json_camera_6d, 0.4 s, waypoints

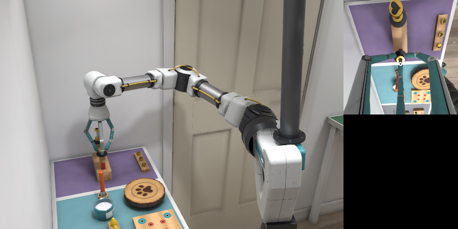R -289 144 1393, -2 91 42, 97 12 -22, 31, tips 0 -22 200, 19 11 200, -19 11 200. Base. Camera 1664, 2 -91 -42
{"arm": {"position": [-0.289, 0.144, 1.393], "rotation": [0.251, -0.401, 0.881, 0.968, 0.120, -0.221], "gripper": 0.031, "thumb": [0.000, -0.022, 0.200], "index": [0.019, 0.011, 0.200], "middle": [-0.019, 0.011, 0.200]}, "base": [0.000, 0.000, 0.000]}

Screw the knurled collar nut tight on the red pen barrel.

{"arm": {"position": [-0.290, 0.143, 1.394], "rotation": [-0.343, -0.396, 0.852, 0.939, -0.128, 0.319], "gripper": 0.006, "thumb": [0.000, -0.013, 0.200], "index": [0.012, 0.007, 0.200], "middle": [-0.012, 0.007, 0.200]}, "base": [0.000, 0.000, 0.000]}
